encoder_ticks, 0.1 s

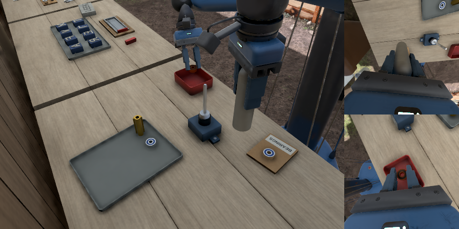R joints 46 -8 102 36 -98 86, 377 -332 84, 36 47 -81, 79 -61 0, 28. L joints -21 47 64 0 -111 166, 637 -5 274, -1 -1 -100, -59 -81 1, 37. Torso joints 818. Base. Camera 1015 163 591, -53 -52 -67, -65 76 -7
2567,1962,3208,2459,932,3028,28,1804,2580,2774,2053,787,3932,37,818,0,0,2048

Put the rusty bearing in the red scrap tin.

2568,1960,3199,2459,939,3021,18,1804,2580,2778,2053,783,3932,28,818,0,0,2048
